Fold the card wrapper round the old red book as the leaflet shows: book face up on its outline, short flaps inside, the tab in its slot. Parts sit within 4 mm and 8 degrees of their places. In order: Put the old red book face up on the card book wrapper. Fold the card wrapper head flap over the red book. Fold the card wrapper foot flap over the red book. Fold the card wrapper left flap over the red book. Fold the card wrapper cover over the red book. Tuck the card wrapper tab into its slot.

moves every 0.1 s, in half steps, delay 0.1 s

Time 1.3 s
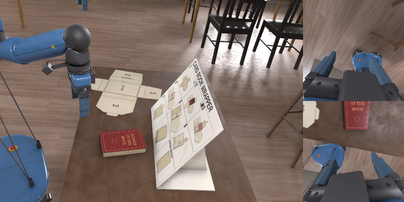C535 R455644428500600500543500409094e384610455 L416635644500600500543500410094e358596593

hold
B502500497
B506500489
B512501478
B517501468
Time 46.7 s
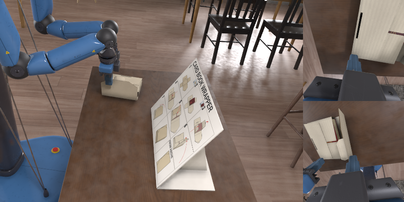C535 R471666502504596529489530405000e395630461 L466681546501600503486503401000e389632564

R504550516506500500500
R503556505
R502554499
R502544494
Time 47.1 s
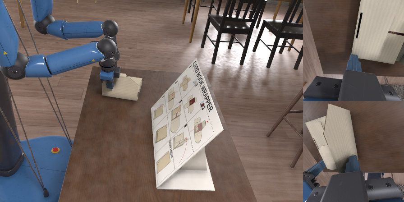C535 R471676505504594534489534407000e394630461 L466681546501600503486503401000e389632564

R499530496
R501516504
R502506515
R504498524
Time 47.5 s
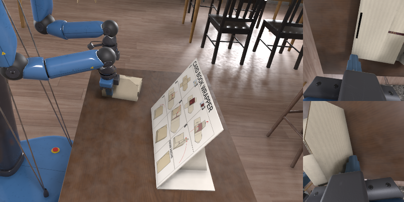C535 R471682505504594534489534407000e394631461 L466681546501600503486503401000e389632564

R506496526500500500540
R511492515500500500540
R516486502500500500540
R522478495500500500540
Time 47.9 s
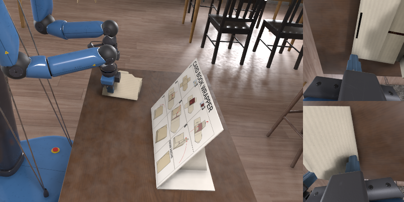C535 R473680509504594534489534407000e396630462 L466681546501600503486503401000e389632564

R522474493500500500540
R521476497500500500540
R518480503500500500534
R512494518
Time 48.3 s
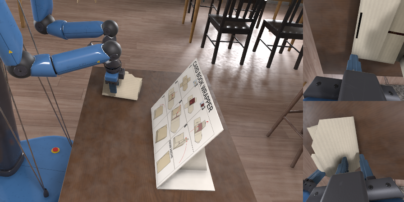C535 R477675508504594534489534407048e400629463 L466681546501600503486503401000e389632564

R509510529
R507520531496500501500
R504522526491500502500
R504516517483500502500
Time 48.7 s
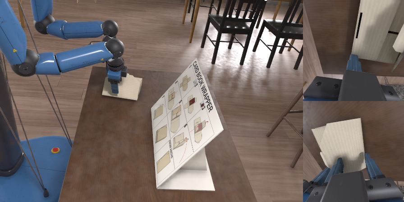C535 R478677514504595532489532406060e403628466 L466681546501600503486503401000e389632564

R502510509477500502500
R502512507483500504500
R502514507491500502500
hold
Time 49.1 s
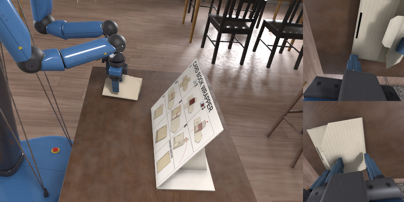C535 R479677515503598521489521403058e406627469 L466681546502600504487504401000e389632563

hold
R500510500499500502510
R499506496504500501518
R500508500506500500500
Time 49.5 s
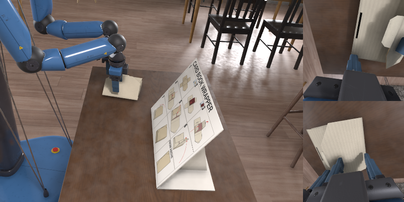C535 R479677515503597522489522403060e405627468 L466681546501600503487504401000e389632564

R501510502508500500523
R501514504510500501500
R501514511510500501500
R502516515506500500500
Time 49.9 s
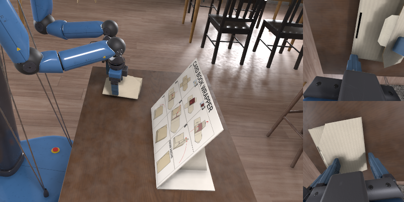C535 R479678515503595530489530405082e404628466 L466681546501600503486504401000e389632564

R502514517504500499500
R501510519
R501506519
R501502519496500501500
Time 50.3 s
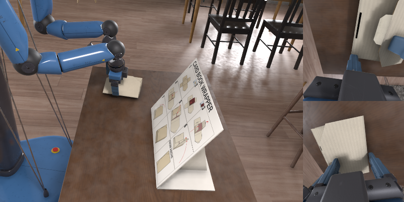C535 R479679518504594534489534407082e404628467 L466681546501600503487504401000e389632564

R502498515494500500500
R502500509
hold
hold
